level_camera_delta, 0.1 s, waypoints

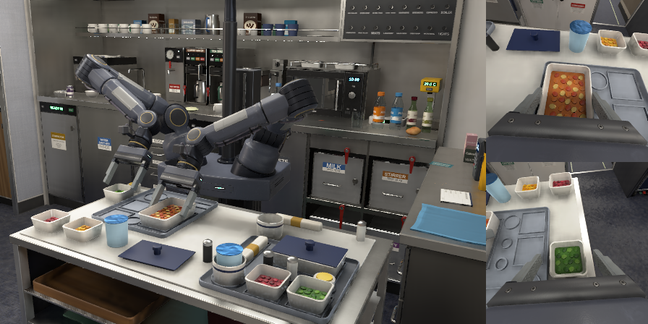R -372 436 1312, -31 75 -59, -89 0 46, 101. L -195 447 1132, -33 71 -62, -88 -1 47, 95. Base. Camera 491, 1 26 96, 100 -2 0

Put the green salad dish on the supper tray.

R498508497499500501499 L500502501500500500492 B500500500
